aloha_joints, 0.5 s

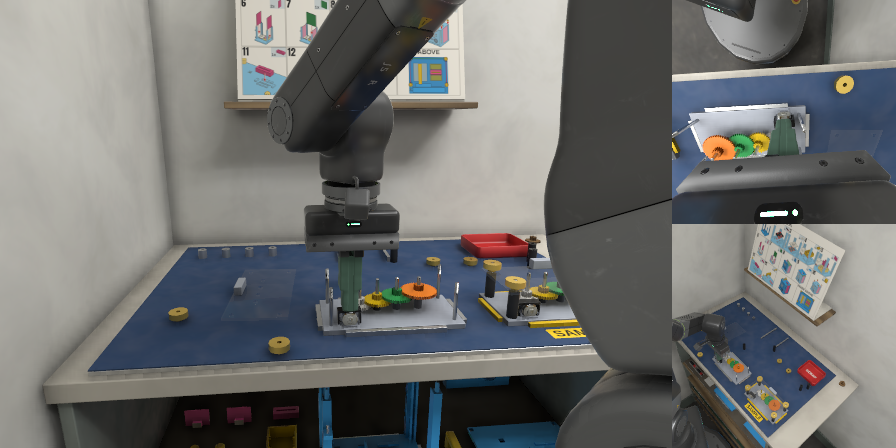R joints -55 19 107 0 53 33, 314 253 847, 0 1 -100, -37 93 1, 0. Torso joints 320. Base. Camera -165 143 1074, 94 25 -25, 26 -97 0
[-0.961, 0.332, 1.872, 0.002, 0.931, 0.580, 0.00, 0.320, 0.000, 0.000, 0.000]

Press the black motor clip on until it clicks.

[-0.964, 0.331, 1.877, 0.004, 0.933, 0.584, 0.00, 0.318, 0.000, 0.000, 0.000]
